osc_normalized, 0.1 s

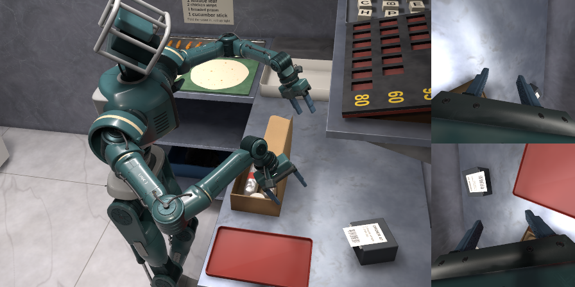R 565 -179 1105, 50 11 -86, -75 -43 -50, 86. L 572 264 1103, 49 -13 -86, 75 -46 49, 57. Base. Camera 651 -1216 2128, -22 75 -62, 97 24 -6

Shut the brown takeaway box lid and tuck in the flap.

[0.001, 0.057, 0.000, 0.000, 0.000, 0.000, -0.57, 0.002, -0.061, -0.002, 0.000, 0.000, 0.000, -0.56, 0.000, 0.000, 0.000]
